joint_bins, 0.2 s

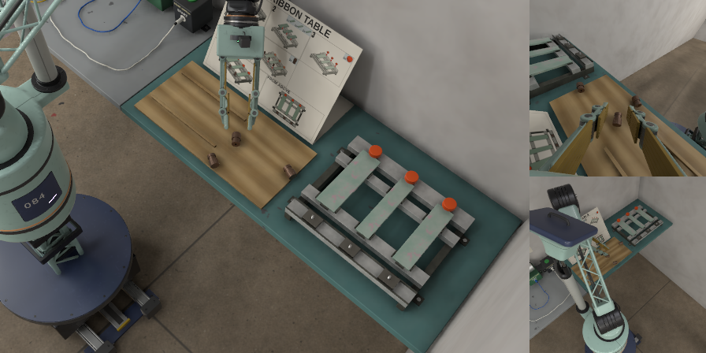R joints -72 44 115 -46 58 -21, 403 477 87, 47 -54 -70, -75 -66 0, 47. Torso joints 165. Base. Camera 1019 -207 1349, -31 41 -86, 75 66 5

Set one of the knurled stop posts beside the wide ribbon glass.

128 128 128 128 128 128 67 128 128 128 128
